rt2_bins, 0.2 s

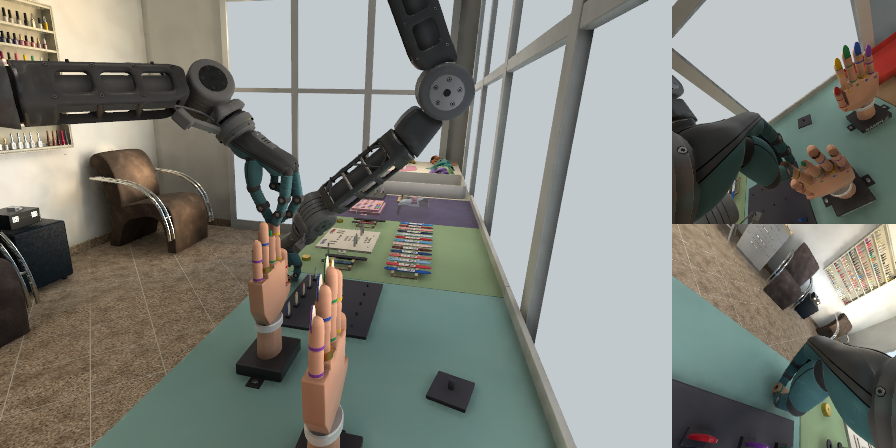R 262 -242 17, 10 -29 -95, 94 34 0, 4, tips 15 33 124, 16 59 125, 6 44 68, -10 40 60. L 31 -53 255, 1 -5 -100, 78 62 -2, 1, tips 14 -39 123, 24 -52 125, 5 -56 125, -10 -43 56. Camera -503 283 425, 72 -63 -28, -66 -75 2

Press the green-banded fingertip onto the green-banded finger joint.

0 128 128 128 128 128 128 255 128 128 128 128 128 128 128 128 126 128 128 127 128 129 124 128 128 128 255 128 128 128 128 128 128 128 128 128 128 128 128
